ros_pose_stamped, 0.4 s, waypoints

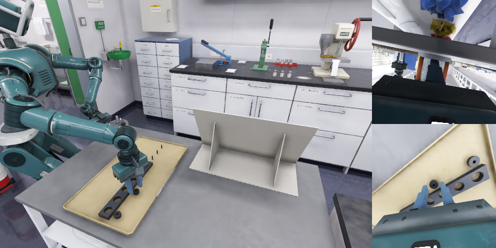R 412 -639 41, 0 0 -100, -90 -43 0, 31. L 376 -175 25, 53 -75 -39, 82 57 1, 0. Base. Camera 387 -1202 592, 33 81 -49, 92 -38 -2
right_pose: {position: {x: 0.4123, y: -0.6390, z: 0.0405}, orientation: {x: -0.844, y: 0.536, z: -0.001, w: 0.001}}
right_gripper: {position: 0.0305}
left_pose: {position: {x: 0.3758, y: -0.1752, z: 0.0248}, orientation: {x: 0.388, y: 0.738, z: -0.253, w: 0.492}}
left_gripper: {position: 0.0000}
base: {forward: 0.0000, left: 0.0000, turn_left: 0.000}

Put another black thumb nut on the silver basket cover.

right_pose: {position: {x: 0.4141, y: -0.6398, z: 0.0185}, orientation: {x: -0.844, y: 0.536, z: -0.001, w: 0.001}}
left_pose: {position: {x: 0.3742, y: -0.1743, z: 0.0128}, orientation: {x: 0.391, y: 0.747, z: -0.248, w: 0.477}}
left_gripper: {position: 0.0004}
base: {forward: -0.0002, left: -0.0003, turn_left: 0.000}
